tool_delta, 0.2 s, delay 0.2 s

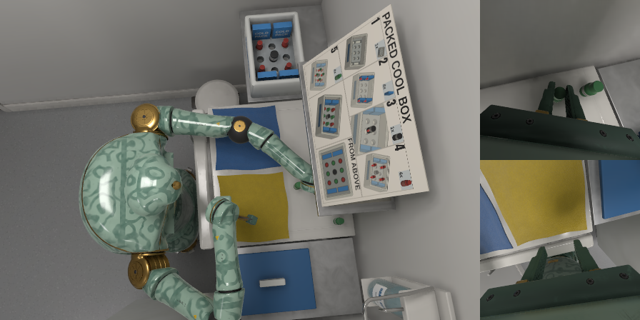R -48 1126 46, 0 100 0, 5 0 -100, 50. L 362 1218 105, 62 75 -24, -36 0 -93, 19. Base. Camera 1277, 0 98 21, 100 0 0

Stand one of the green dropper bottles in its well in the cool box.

R500500500500500500500 L500496481500500500481 B500500500
